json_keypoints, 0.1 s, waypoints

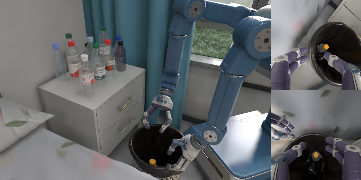R 567 -90 418, 52 53 -67, 72 -70 0, 48, tips 0 -33 145, 12 32 147, -12 32 147. L 548 48 365, 41 -36 -84, -28 -92 26, 40, tips 0 29 145, 12 -29 147, -12 -28 146. Camera 858 545 1045, -26 -81 -53, -95 30 0
{"right": {"points": [504.4, -154.2, 498.1, 542.5, -66.6, 417.9, 591.1, -114.0, 418.0], "thumb": [0.0, -33.0, 145.2], "index": [11.5, 32.1, 146.8], "middle": [-11.5, 31.7, 146.9]}, "left": {"points": [499.2, 90.8, 465.5, 539.5, 19.9, 372.4, 556.4, 75.6, 356.9], "thumb": [0.0, 29.0, 145.2], "index": [11.5, -28.6, 146.9], "middle": [-11.5, -28.0, 146.2]}}

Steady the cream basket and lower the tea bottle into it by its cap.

{"right": {"points": [505.3, -154.6, 497.1, 543.1, -66.3, 417.4, 592.2, -113.8, 417.4], "thumb": [0.0, -32.7, 145.2], "index": [11.5, 32.6, 146.7], "middle": [-11.5, 31.9, 146.9]}, "left": {"points": [464.8, 125.4, 500.9, 512.6, 51.4, 413.7, 531.0, 107.7, 397.7], "thumb": [0.0, 29.0, 145.3], "index": [11.5, -28.5, 147.0], "middle": [-11.5, -28.8, 146.8]}}
